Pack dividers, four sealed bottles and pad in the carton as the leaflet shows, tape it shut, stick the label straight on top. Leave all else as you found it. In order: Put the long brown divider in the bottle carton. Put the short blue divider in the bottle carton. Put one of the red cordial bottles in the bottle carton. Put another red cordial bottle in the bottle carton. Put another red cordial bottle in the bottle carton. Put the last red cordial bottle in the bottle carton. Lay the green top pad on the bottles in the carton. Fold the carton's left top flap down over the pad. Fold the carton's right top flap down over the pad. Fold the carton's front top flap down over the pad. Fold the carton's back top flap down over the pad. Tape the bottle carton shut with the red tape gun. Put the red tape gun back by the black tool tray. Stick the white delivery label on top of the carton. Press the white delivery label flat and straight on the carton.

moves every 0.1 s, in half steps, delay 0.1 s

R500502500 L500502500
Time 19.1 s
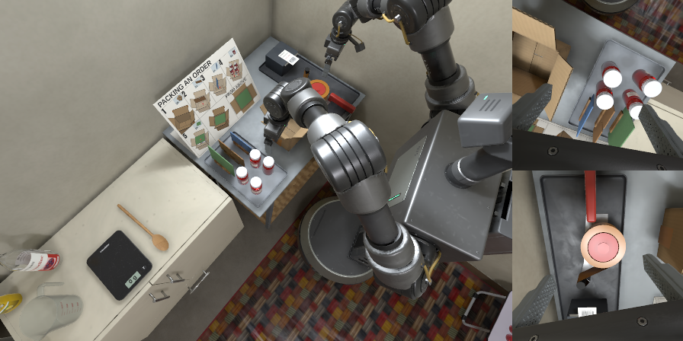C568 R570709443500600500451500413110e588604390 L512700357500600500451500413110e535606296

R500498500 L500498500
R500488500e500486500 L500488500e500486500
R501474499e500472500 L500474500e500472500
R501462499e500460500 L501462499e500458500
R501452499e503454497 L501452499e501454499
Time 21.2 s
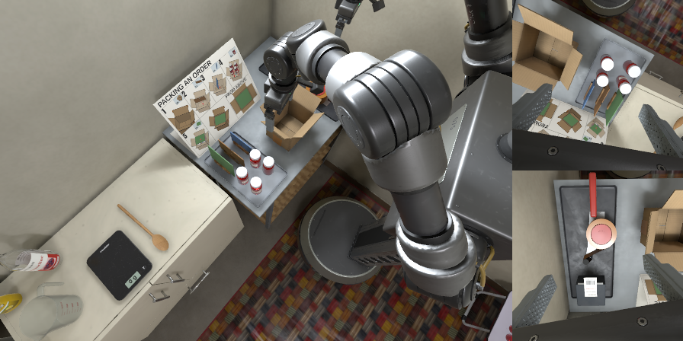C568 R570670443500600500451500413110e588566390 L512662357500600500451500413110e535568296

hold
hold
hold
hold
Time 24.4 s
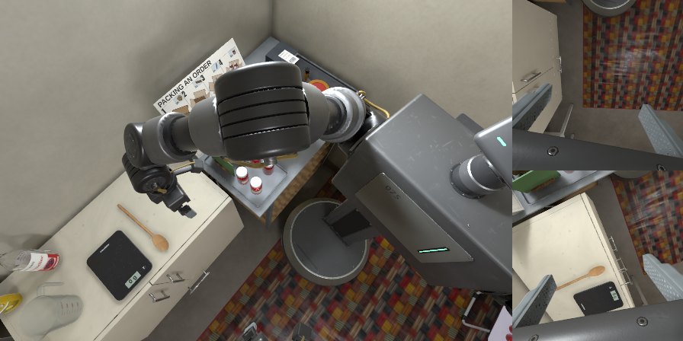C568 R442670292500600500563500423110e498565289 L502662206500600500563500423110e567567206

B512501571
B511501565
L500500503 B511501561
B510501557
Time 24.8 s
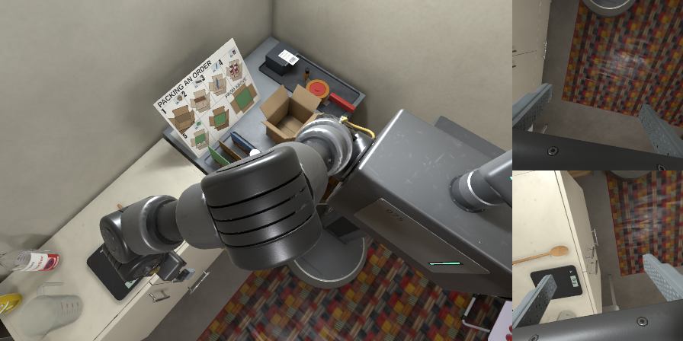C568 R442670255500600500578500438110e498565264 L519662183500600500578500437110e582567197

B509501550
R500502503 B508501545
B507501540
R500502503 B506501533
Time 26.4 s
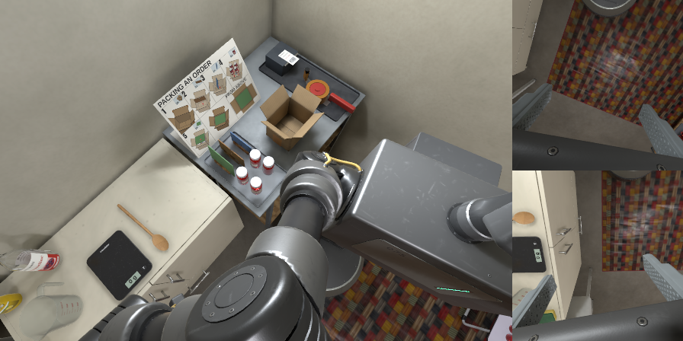C568 R441670223500600500586500449110e495565239 L527662162500600500586500449110e587567184

B532498419
R497502503 L496502504 B533497416
B535497413
B535497412
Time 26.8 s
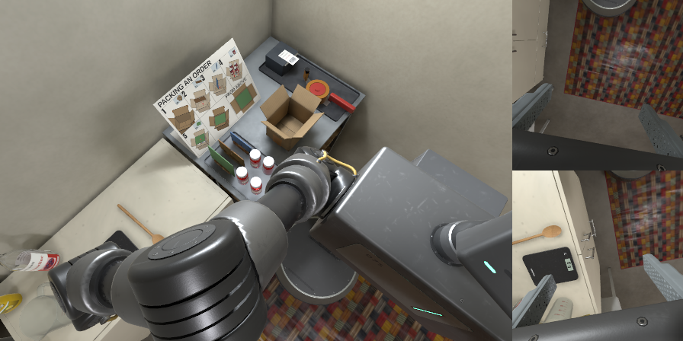C568 R425670245500600500573500432110e481565249 L496662167500600500573500432110e560567176

R500502503 B536497413
B536496413
B534496418
B532497423
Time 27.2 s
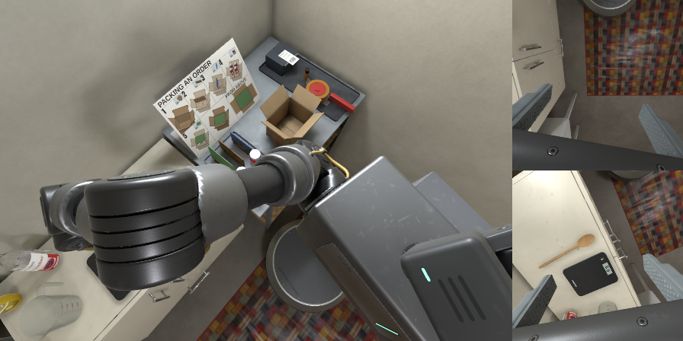C568 R413670274500600500554500416110e468565265 L463662182500600500554500416110e527567175

B530497429
B528497436
B524498445
R501502499 L503502497 B520498457
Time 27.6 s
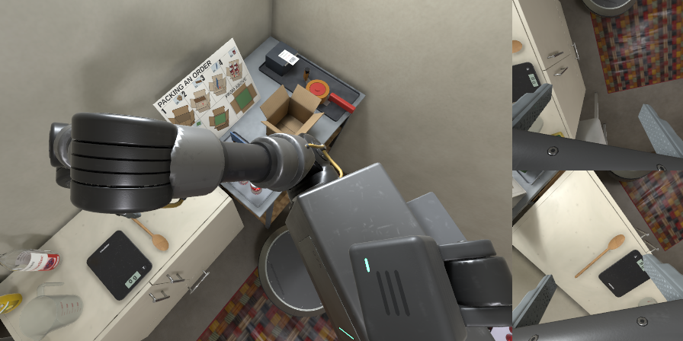C568 R409670302500600500535500406110e461565281 L437662201500600500535500406110e499567180

R503500494 B516498465
B511498475
B506499487
R503500497 L504500496 B502499494
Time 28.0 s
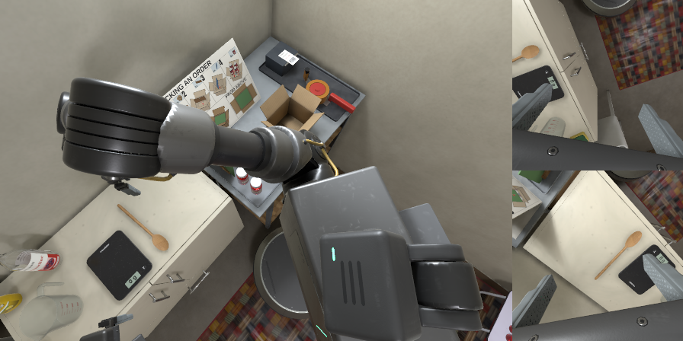C568 R408671316500600500525500403110e458565289 L425662213500600500525500403110e484567185

B499499493
B497499483
B496499471
R506500503 L506500503 B495499460
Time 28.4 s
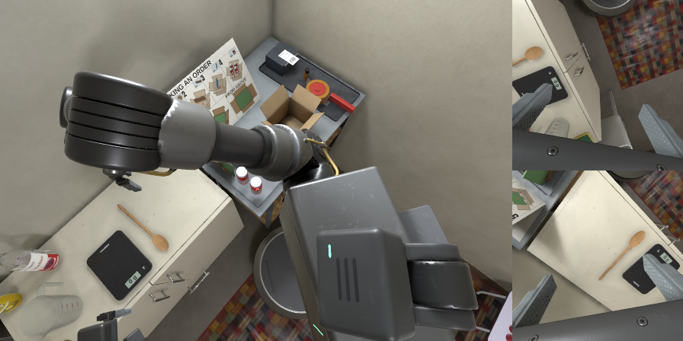C568 R410670320500600500521500402110e460565293 L424662216500600500521500402110e482567188

L504500507 B494499452
B492499443
R507498499 B491499436
B490499429
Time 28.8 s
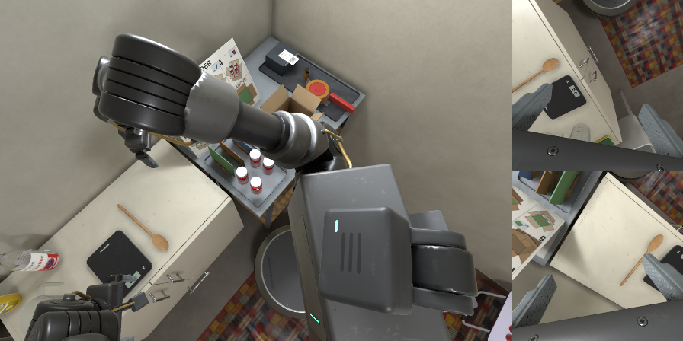C568 R424671342500600500507500400110e471565307 L423662237500600500507500400110e476567200

L509498492 B489499422
R507498496 B489499418
B488500413
B489500412
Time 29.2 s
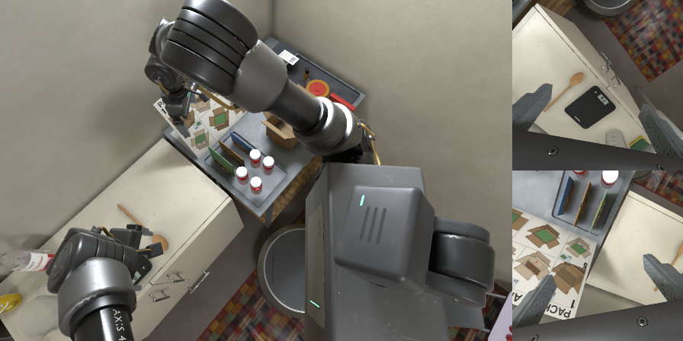C568 R448670363500600500488500401110e485565320 L427661260500600500488500401110e472567214

L498504510 B489500412
B489500414
B489500417
B490500421
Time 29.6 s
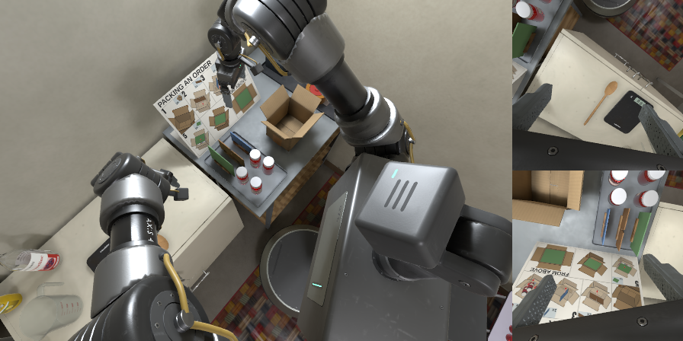C568 R483671387500600500465500406110e508565336 L438662292500600500465500407110e470567235

L503500492 B491500428
L499502496 B491499435
B492499443
R496504501 B493499452
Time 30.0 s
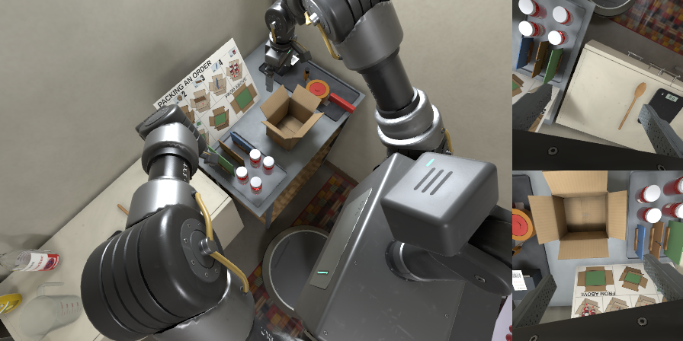C568 R520670398500600500444500417110e535565344 L455662316500600500444500417110e474567256

R496502498 L497502497 B494499461
B496499472
B497499483
R494500497 L496502496
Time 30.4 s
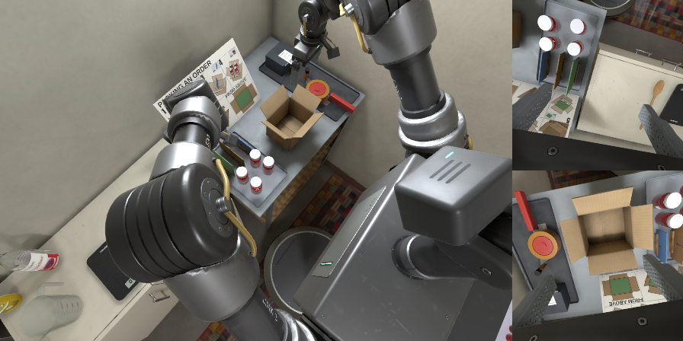C568 R536670401500600500437500423110e544565346 L463662326500600500436500423110e476567263

hold
hold
hold
hold
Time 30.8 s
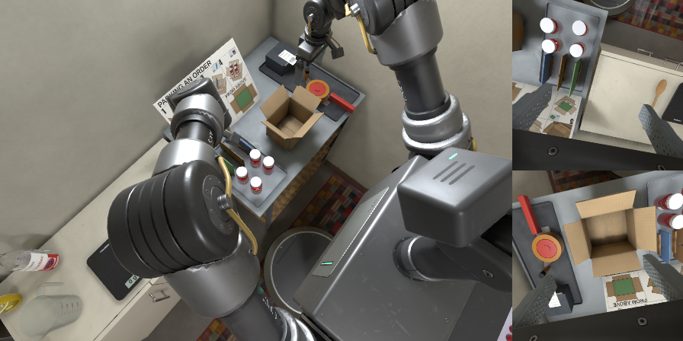C568 R537670401500600500436500423110e545565345 L464662327500600500436500423110e476567263

hold
hold
hold
hold
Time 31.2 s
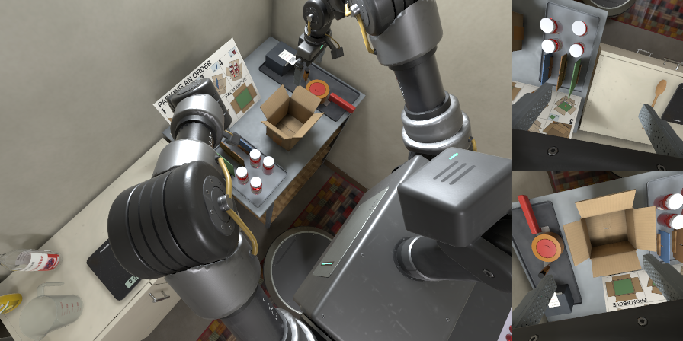C568 R538670401500600500436500423110e545565345 L464662326500600500436500423110e476567263

R533486497492502486500 L493502490506482500495 B500500500
R571468494484502468495 L488502481511464503489
R601454491479504457500 L483500472515448505500
R611450487476504454493 L483500470518444505489e452492449
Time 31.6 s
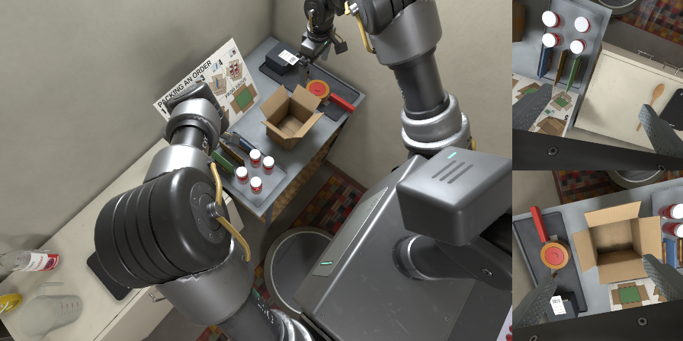C568 R544667401510599495435503424110e545565345 L463662325499600503446502416103e473566260

R619450488475506450500 L480500467520440506500e438502445
R621454489475508450497 L479500468520440506494e442508450
R619456488475510450500 L477500472518440505500e462502456
R620452482475512450497 L478500471520440504494e476496459
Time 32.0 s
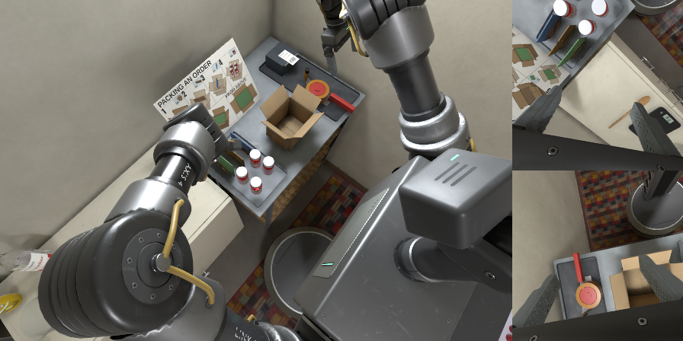C568 R570656398544587476434513426100e540570347 L458661318490598516488515402086e461566247

R617448476476516448500 L480500470520440501500e479494460
R612442470478518450497 L483500467523442495493
R602436463478520450500 L481500465526442490500
R587430455476520451497 L481500468527446485494
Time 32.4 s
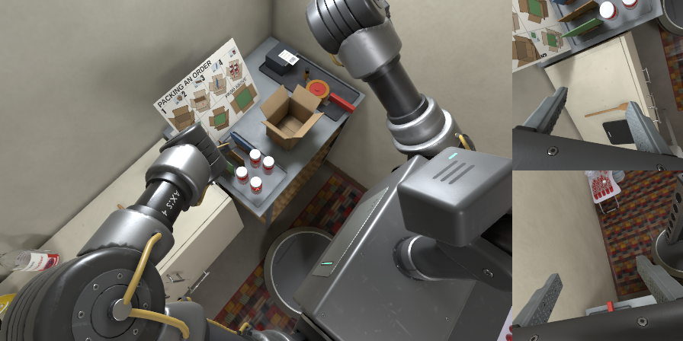C568 R591646394564565460432523430094e532580350 L455661312483596523524527407073e457565241

R573424449476522451500 L480500470529448481500
R559416446479524451496 L481500471528448480494
R542412439481524450500 L481500471529448481500e468512437
R524408434484524450496 L484500471529448481493e474510440
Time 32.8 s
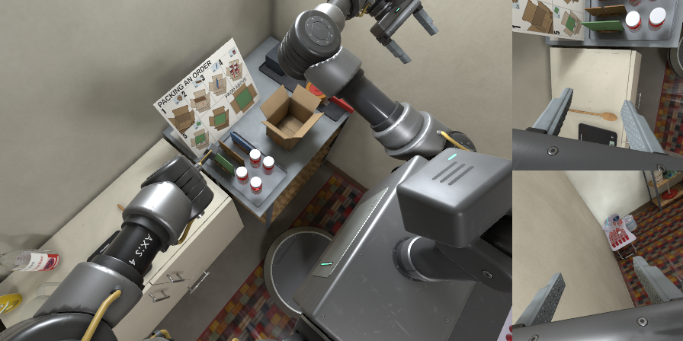C568 R606631384573535441431535436087e521604355 L451660306483592536560539430061e449568228

R500410429486526450500 L484498468529448478500e463524436
R477412423488528449496 L484498468528448474494e453538432
R449424422491530449500 L483500467525452468500e456542426
R428438425492530450495 L483502470523456463493e466540425
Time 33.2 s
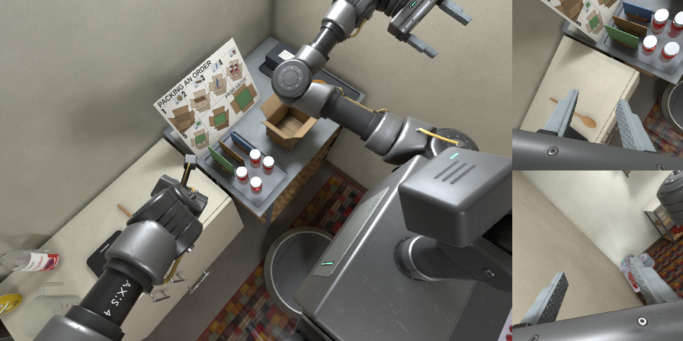C568 R606610368565502424436554446079e524653365 L447660299481585548588537470048e440575211

R413456430498528450500 L486500470523458460500e471542418
R406474434502526449495 L488500470521460458494e473546418
R399490441506526448500 L489498467523460457500e478548414
R393506446509524445495 L487498468521460456494
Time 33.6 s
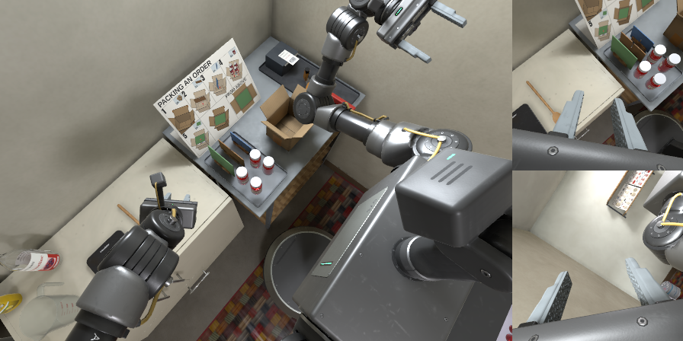C568 R591602356550485415447572456069e545680373 L444660294488582556599515498035e435582199

R387520452512520445500 L486500467521460456500
R386530459512520445495 L484500468519460455493
R381540466513522447500 L484500468513462452500e491564429
R382548473516526450496 L486500467508464449494e495560436
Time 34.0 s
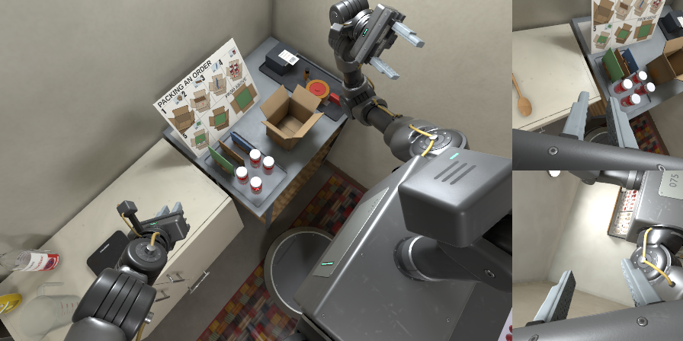C568 R569605346531477408472590468059e586686386 L441659287495575566595482527022e432592182

R383552483519532455500 L486500467503468448500
R383556491523536460495 L486500467501470448494
R385562500528538466500 L487500466499470446500
R385566506535540470497 L487500466499470443497
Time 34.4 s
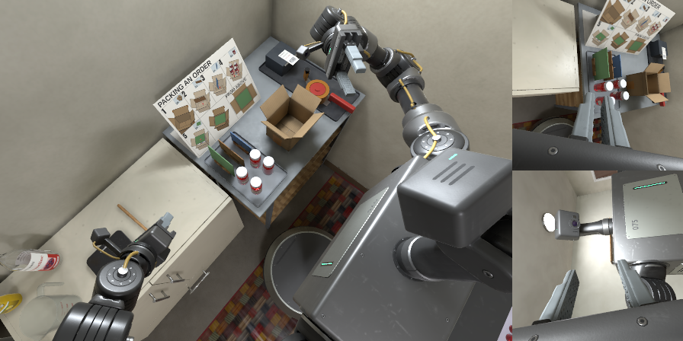C568 R543616342504484401500599484050e610657398 L438658279508572569570447548010e432605168

R389570513541538473500 L486500467499470443500
R392576519543534473496 L486500467498470445495
R396582523546530473500 L487500471499474455500
R403588522549526476500 L491500478500482465500
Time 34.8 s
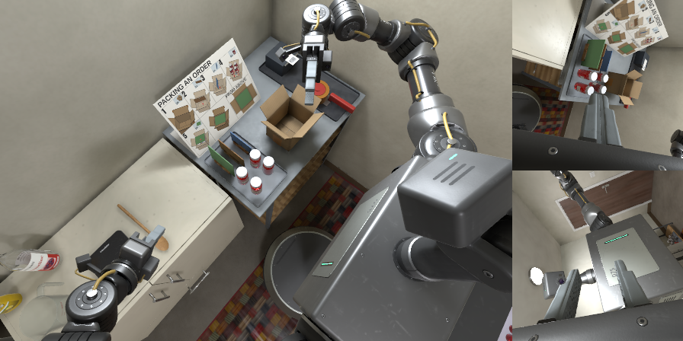C568 R524628344482508402516599505043e606642401 L436658273519568571537428558000e434611161

R410592523550522475500 L496500490501490480500
R416598524552518474495
R424600527551514472500 L500502500
R428604528552512471500
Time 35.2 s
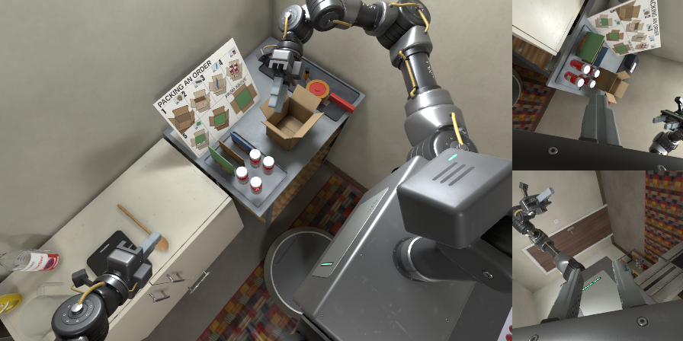C568 R505646348474543413535588532038e591627401 L435658271524564573519423561000e435615158

R434606529552510471500
R438608530553510472496
R442608532553508475500
R443608536553508475500e393468452
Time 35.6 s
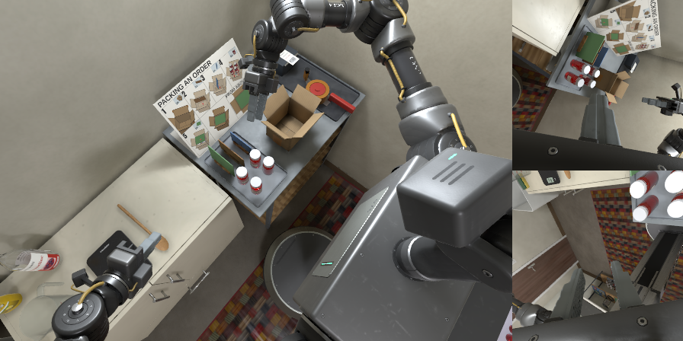C568 R492667353480573435553564556034e570618397 L435658271524564573520423561000e435615157

R446608539555508479500
R447606543556506481497
R449606542556504484500e395498434
R450604541554504485500
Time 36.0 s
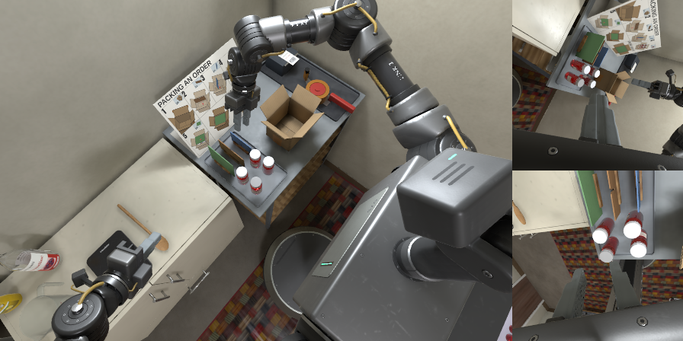C568 R481688361491594466564531571031e549614386 L435658271524564573520423561000e435615157

R453608532547504489500
R458612520534502493500
R464616506519502496500
R470612497508500500500
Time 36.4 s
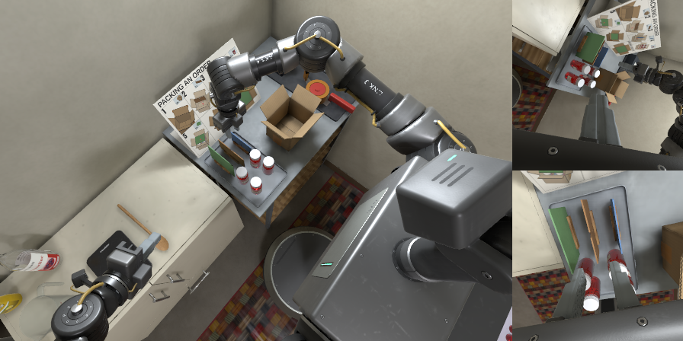C568 R471712367500600498567502575031e528624371 L434658270524564573520423561000e435615157

R478600493504500502500
R483576494
R490542495
R496518498
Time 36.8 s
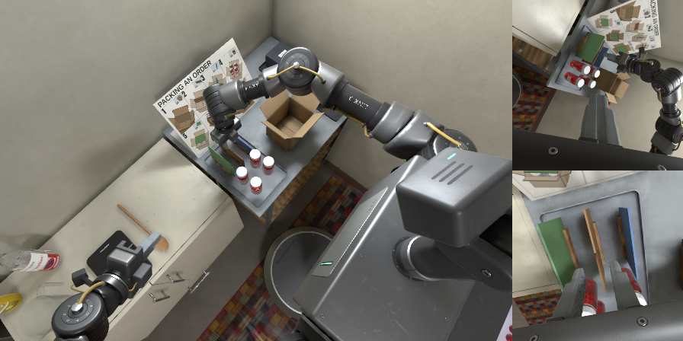C568 R467729366500600500567500574031e523634367 L434658271524564573520423561000e435615157

hold
hold
hold
hold
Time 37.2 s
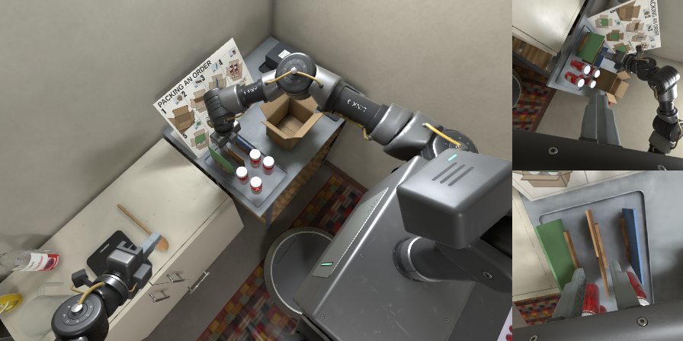C568 R467731366500600500567500574031e523636366 L435658270524564573520423561000e435615157

hold
L500504500
hold
hold
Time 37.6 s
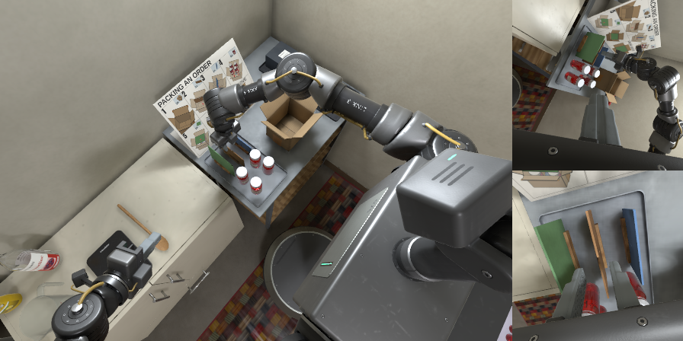C568 R466731366500600500567500574031e523636366 L434658270524564573520423561000e435615157

hold
R501522501
R503540500
R503550500
R501546501
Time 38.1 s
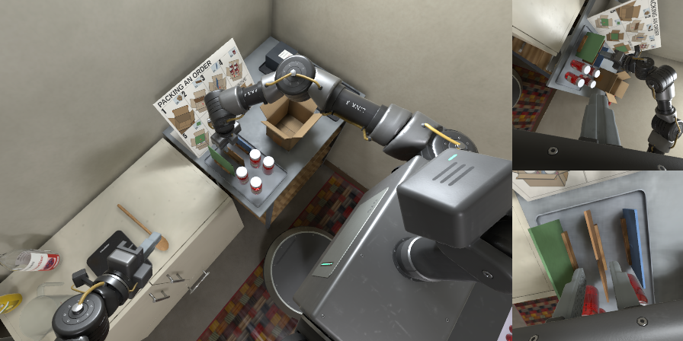C568 R467734366500600500567500574031e522638366 L435658270524564573520423561000e435615158

R500542500
R501536499
R500522500
hold
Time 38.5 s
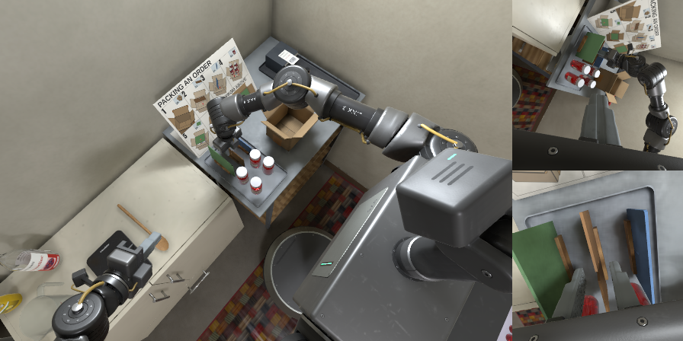C568 R467743366500600500567500574031e521645364 L434658271524564573520423561000e435615158

R500502500
R500500500500500500495
hold
R500502500500500500495
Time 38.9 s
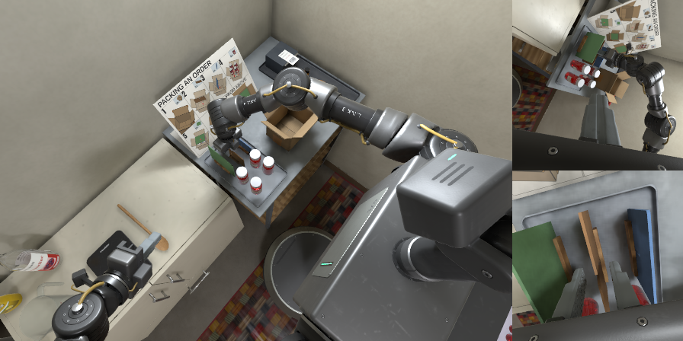C568 R467743366500600500567500574030e521645364 L434658271524564573520423561000e435615158

R501502499500500500495
hold
R501502501500500500495
hold
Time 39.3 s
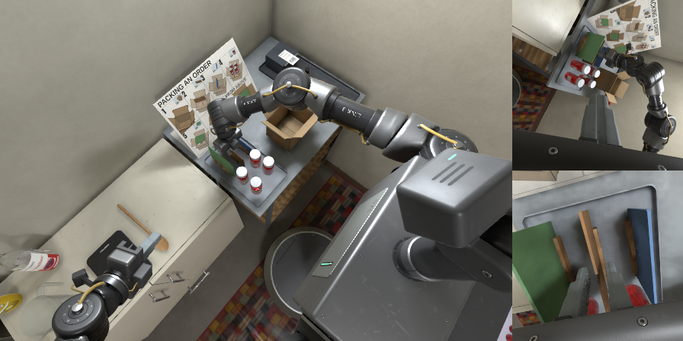C568 R467743366500600500567500574021e521645364 L434658271524564573520423561000e435615158

R500502500500500500495
hold
R500502500500500500497
hold
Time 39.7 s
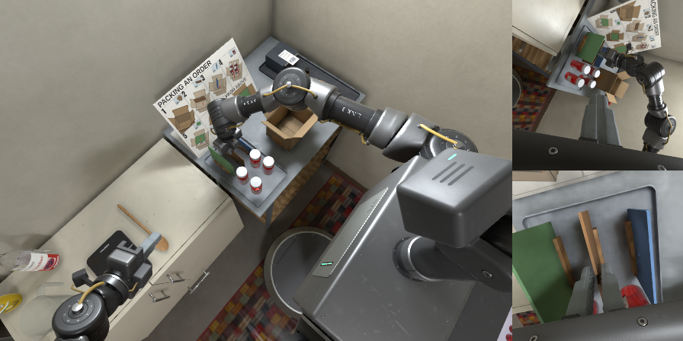C568 R467743366500600500567500574006e521645363 L434658271524564573520423561000e435615158

R500502500500500500497
hold
hold
hold
hold
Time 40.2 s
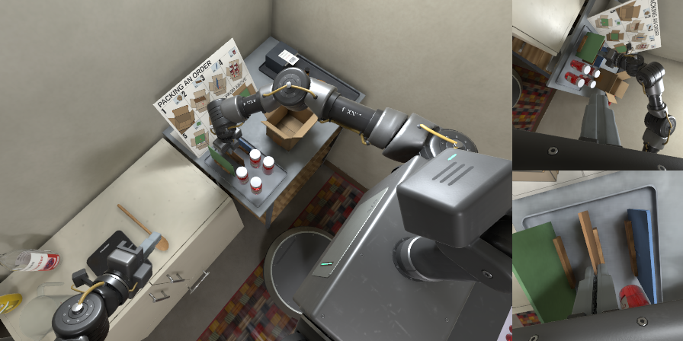C568 R467743366500600500567500574002e521645363 L434658271524564573520423561000e435615158

R500468500500500500505
R501434499
R501406501
R501398499
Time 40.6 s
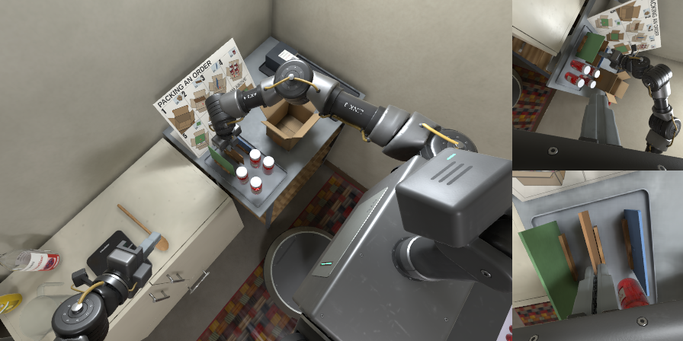C568 R467735366500600500567500574002e522640365 L434658271524564573520423561000e435615158

R501392499e508418506
R501390499
R501390501
R507396505499506499500e514424498
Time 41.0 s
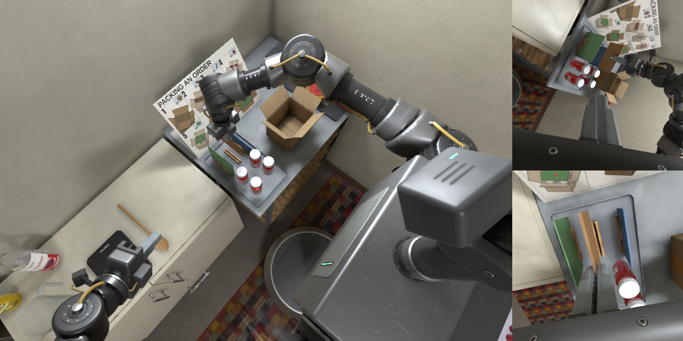C568 R467712366500600500567500574002e525624368 L434658271524564573520423561000e435615158

R531412515500520497500e531426512
R558436528500538497500e551434532
R579466538500550497500e566458551
R590488544499558496500e573480558
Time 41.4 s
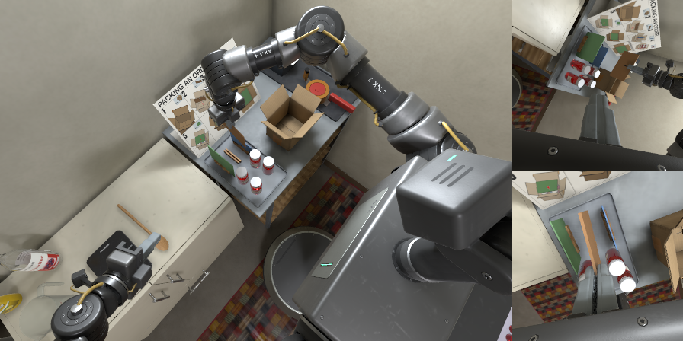C568 R476695370501600501582499557002e535608374 L434658270524564573520423561000e435615158

R593500547499560496500e576482555 L503500503
R590504547500560497500e577486551
R592502546502562496500e582494550
R595502543500562494500e583502548
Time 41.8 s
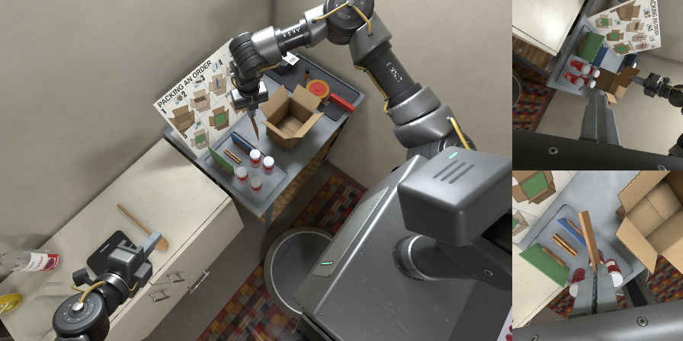C568 R493695379503600500597497523002e547605382 L435658271524564573520423561000e435615158

R593500545499562496500e583494540
R592502546500560497500e581488531
R593502547500562497500e585492530
R590504544502560496500
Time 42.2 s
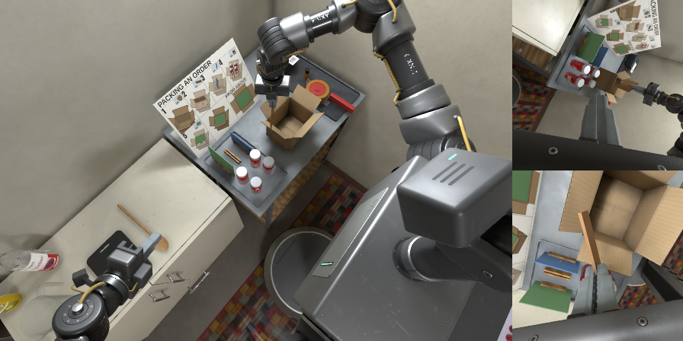C568 R512695388505600498598495480002e564605391 L435658271524564573520423561000e435615157

R586514540500558494500
R578528537500552497500
R550544525500532497500
R519552509
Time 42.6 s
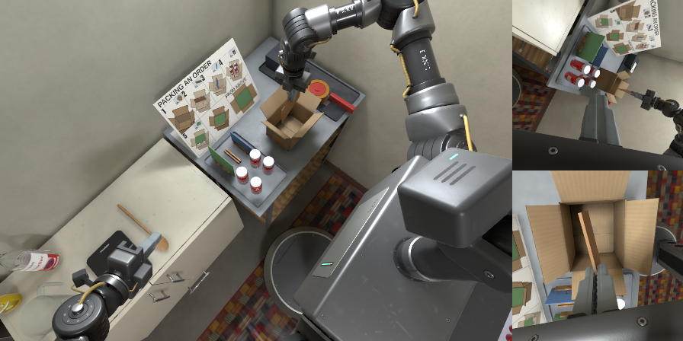C568 R528698396506600496583493444002e580607397 L435658271524564573520423561000e435615158

R501540501
R496516498500500500500
hold
R501500499
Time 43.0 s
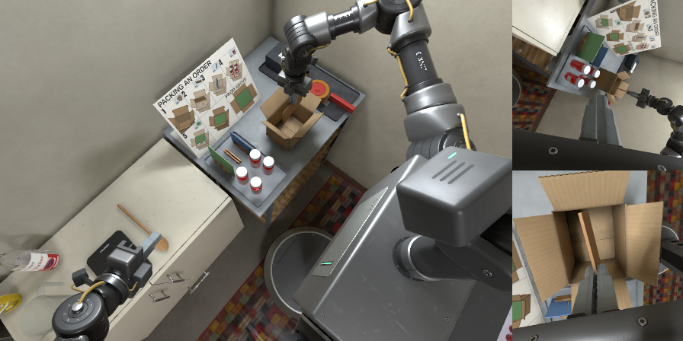C568 R529704397506600496582492443002e581612398 L434658271524564573520423561000e435615158

hold
hold
R499536501
R497568503501500501500
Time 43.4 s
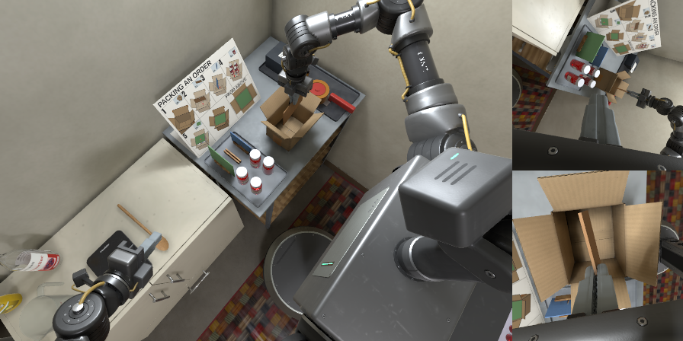C568 R530705397506600496582493443002e581612398 L435658271524564573520423561000e435615158

R499588501e487546507
R499584501e488544505
R500584500e484546504
R501584501e487550504
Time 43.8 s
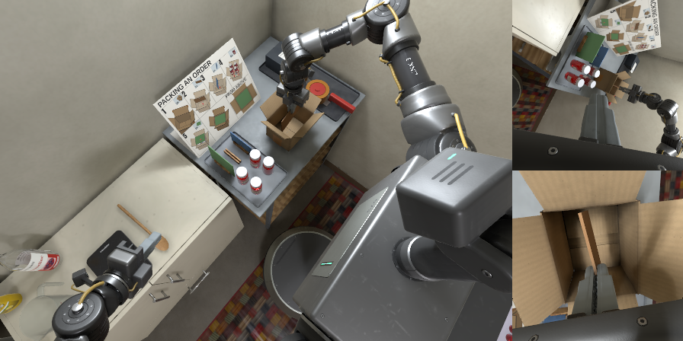C568 R529721397506600496582493443002e579621399 L435658271524564573520423561000e435615158

R500582500e486548502
R500580500e483546499
R499566499
R499550499
